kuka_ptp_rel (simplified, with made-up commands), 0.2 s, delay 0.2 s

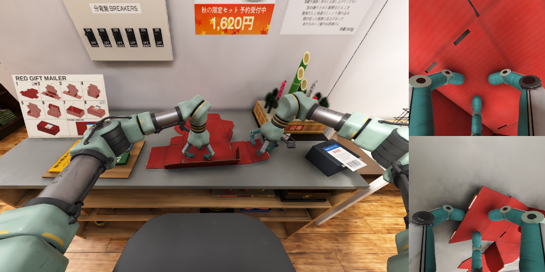R joints 86 46 -89 84 -107 93 94, 550 -246 15, -2 28 -96, -7 96 29, 46, tips 0 -31 133, 27 15 133, -27 15 133. L joints 80 13 -81 82 -140 116 24, 533 20 3, 0 0 -100, 100 -9 0, 47, tips 0 31 133, 28 -16 133, -27 -16 133. Torso joints 255. Base. Head 0 42. Camera 107 -2 498, 74 0 -67, 0 -100 0

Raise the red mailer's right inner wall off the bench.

R: PTP_REL {A1 1.97, A2 -0.31, A3 1.52, A4 0.86, A5 1.70, A6 1.77, A7 0.95}
L: GRIP(65.3)
L: SET_index({index_x 0.0, index_y 1.0, index_z 0.0})
